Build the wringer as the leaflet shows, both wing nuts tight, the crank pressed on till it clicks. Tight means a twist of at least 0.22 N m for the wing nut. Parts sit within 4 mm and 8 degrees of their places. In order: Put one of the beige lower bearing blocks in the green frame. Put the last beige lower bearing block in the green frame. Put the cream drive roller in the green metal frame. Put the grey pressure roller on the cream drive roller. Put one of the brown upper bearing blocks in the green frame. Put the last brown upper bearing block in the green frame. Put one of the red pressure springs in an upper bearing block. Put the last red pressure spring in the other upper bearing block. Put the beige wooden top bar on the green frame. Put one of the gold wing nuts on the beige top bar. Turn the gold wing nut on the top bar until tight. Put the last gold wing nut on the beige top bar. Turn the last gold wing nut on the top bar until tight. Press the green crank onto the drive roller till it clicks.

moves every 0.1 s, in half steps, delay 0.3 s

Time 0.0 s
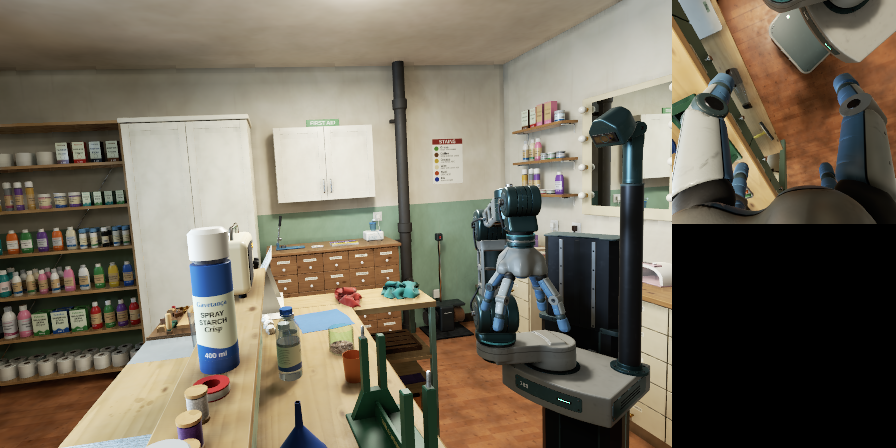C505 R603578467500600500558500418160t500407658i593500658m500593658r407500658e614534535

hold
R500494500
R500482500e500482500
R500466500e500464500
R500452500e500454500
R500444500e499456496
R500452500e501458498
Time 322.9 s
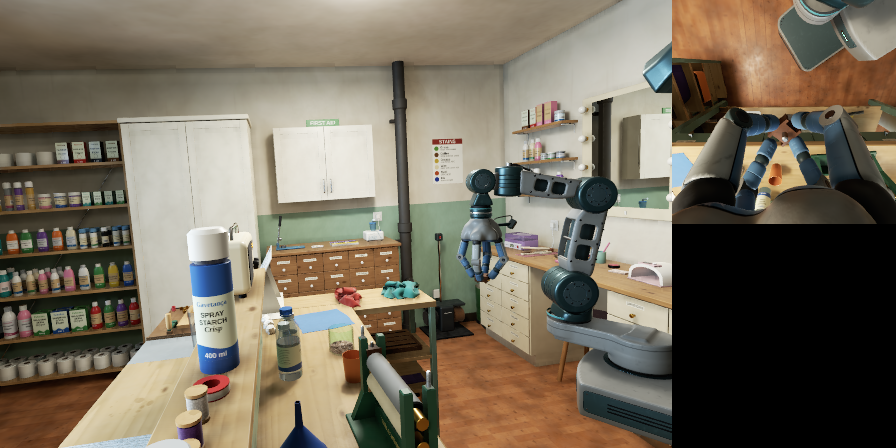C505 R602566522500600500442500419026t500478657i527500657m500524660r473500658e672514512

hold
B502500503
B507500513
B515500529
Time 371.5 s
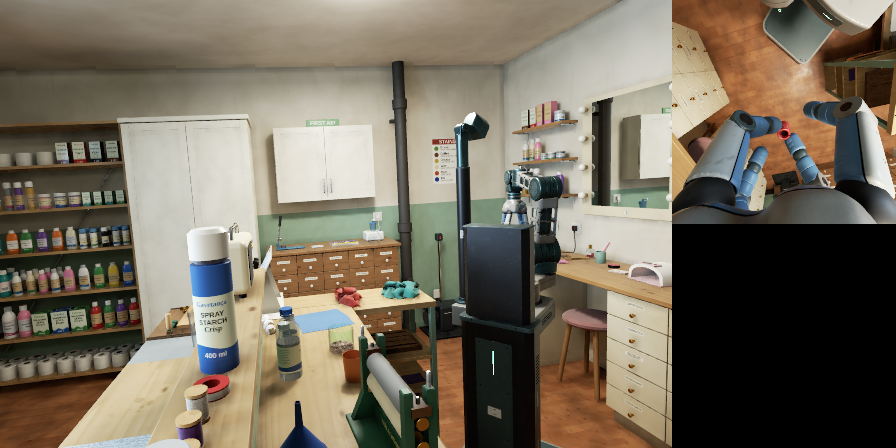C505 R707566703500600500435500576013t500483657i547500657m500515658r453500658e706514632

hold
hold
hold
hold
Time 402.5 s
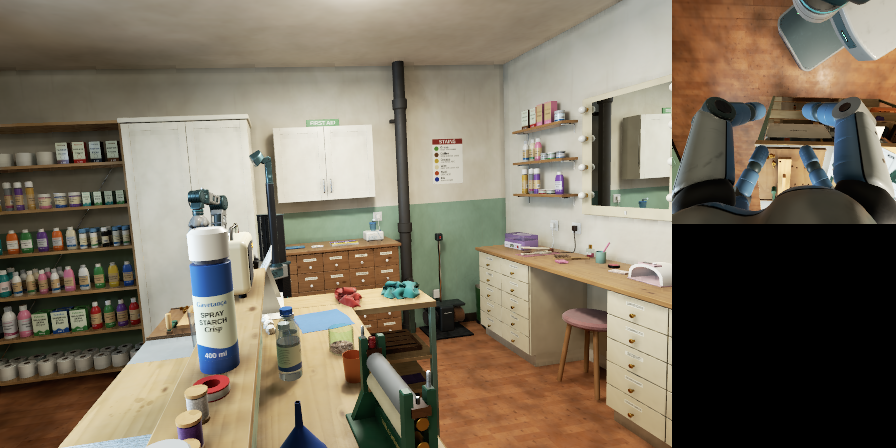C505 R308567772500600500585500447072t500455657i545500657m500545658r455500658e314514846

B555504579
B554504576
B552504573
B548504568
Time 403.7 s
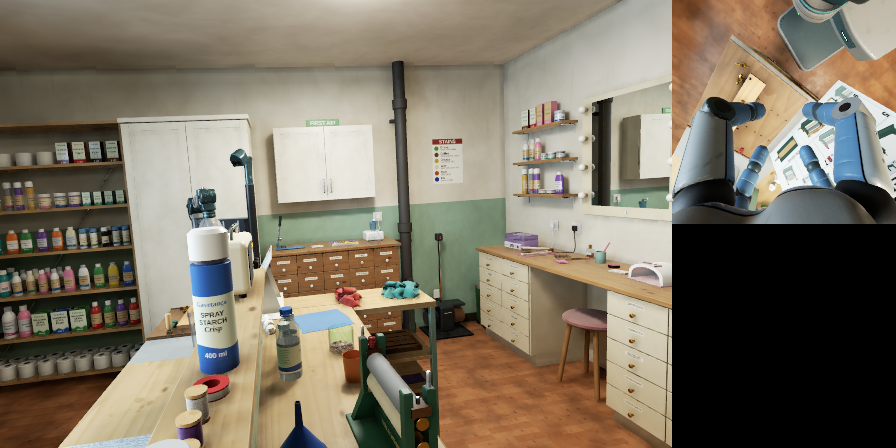C505 R346567709500600500600500506072t500455657i545500657m500545658r455500658e309514771

hold
hold
hold
hold
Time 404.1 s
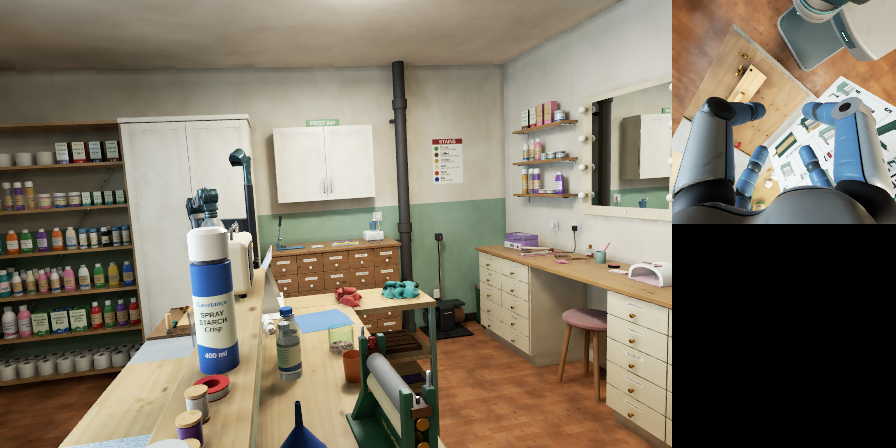C505 R348567705500600500600500508072t500455657i545500657m500545658r455500658e310514765

hold
hold
hold
hold
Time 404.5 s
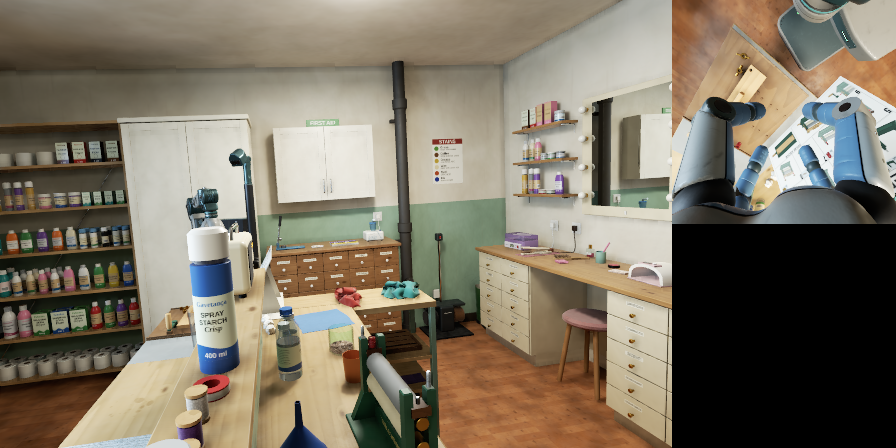C505 R349567706500600500600500509072t500455657i545500657m500545658r455500658e310514766

R501504490 B500500500
R504510476
R508520456
R514528439
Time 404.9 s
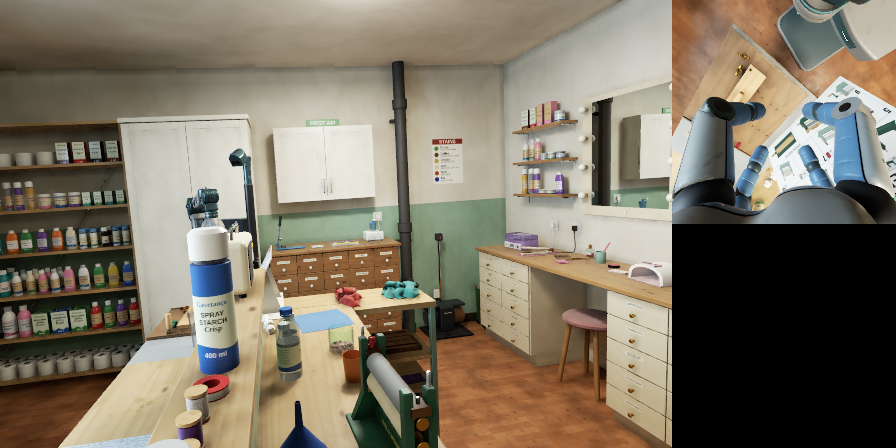C505 R349567706500600500600500509072t500455657i545500657m500545658r455500658e310514766

R517536419
R518540407
R518544401
R518548401498498499500
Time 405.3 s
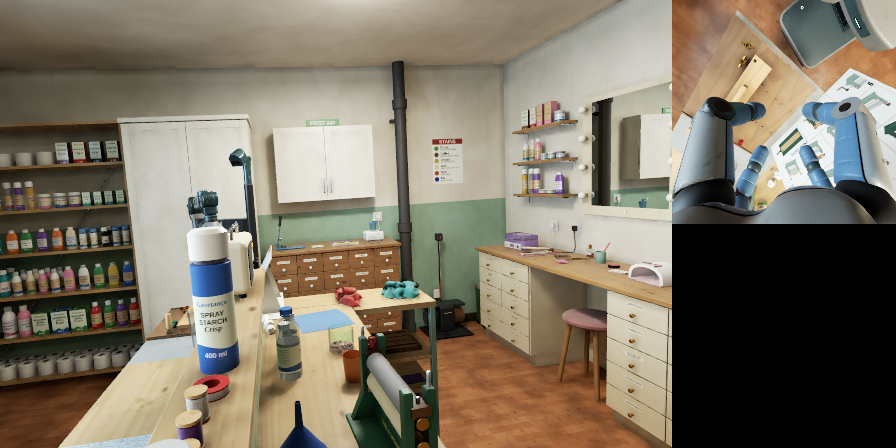C505 R351571695500600500600500509072t500455657i546500657m500545658r455500658e314513759

R520550403
R520552403
R517554405
R517556406
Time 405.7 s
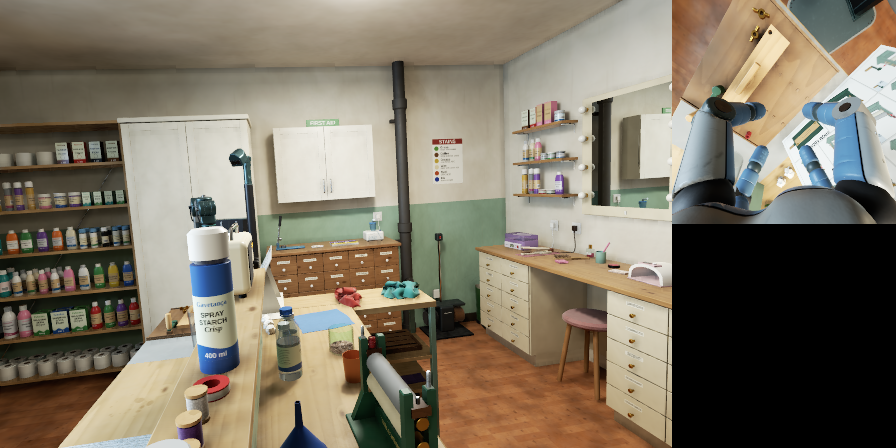C505 R355581675500600501600500510072t500455657i546500657m500545658r455500658e323514742

R515560410
R515566412
R513572416
R511574422498498499500
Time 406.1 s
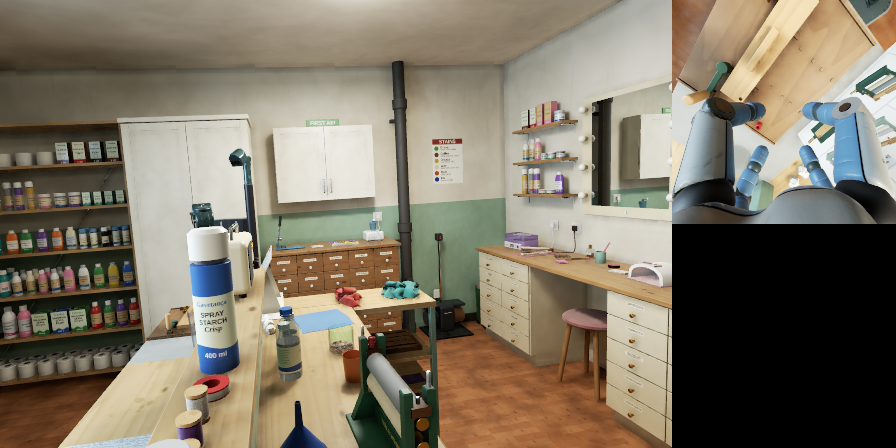C505 R358593655500600501600500510072t500455657i546500657m500545658r455500658e331522724

R510568434
R508560446
R506542462
R504526476
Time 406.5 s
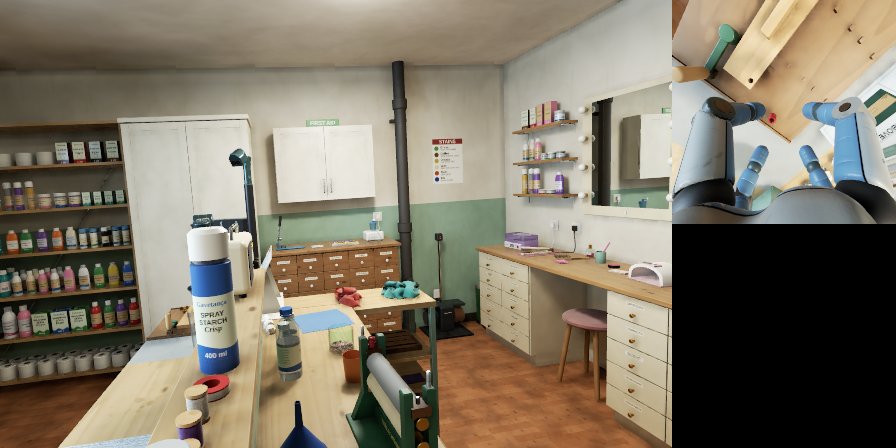C505 R361608638500600502599500511072t500455657i546500657m500545658r455500658e338535707

R501512490
hold
hold
hold
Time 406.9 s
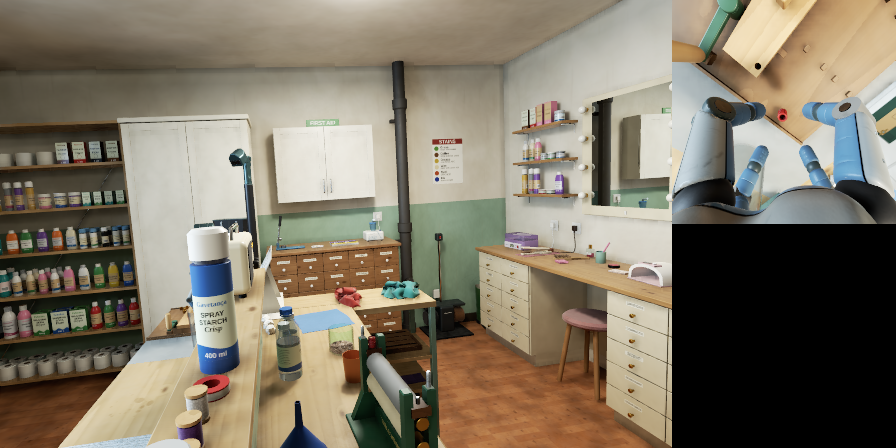C505 R362616631500600501599500511072t500455657i546500657m500545658r455500658e341545700

R501502498t500511500i488500500m500487500r512500500
R501506498
R500510500t500512500i488500500m500487500r513500500
R500514500t500512500i488500500m500492500r512500500
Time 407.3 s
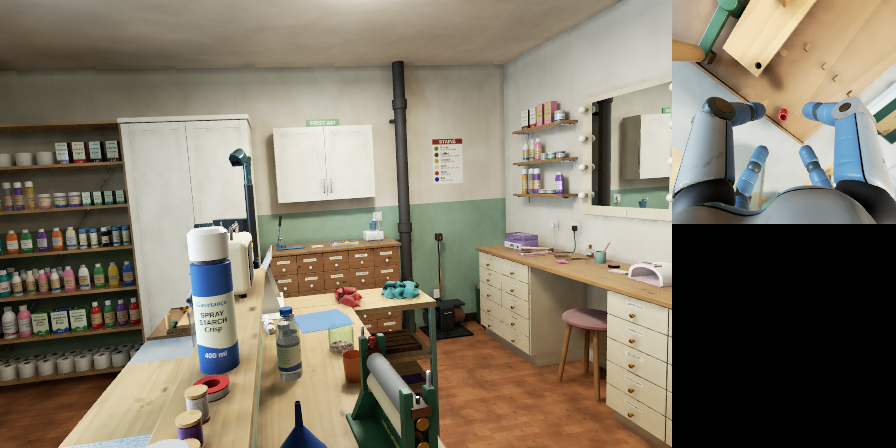C505 R362616631500600500599500511071t500455657i545500657m500545658r455500658e341545700

R500516500t500504500i495500500m500494500r506500500
R500518500498498499500t500505500i495500500m500494500r506500500
R500518500i497500499m500496499r503500499
R500520500t500505498i492500497m500492497r508500497
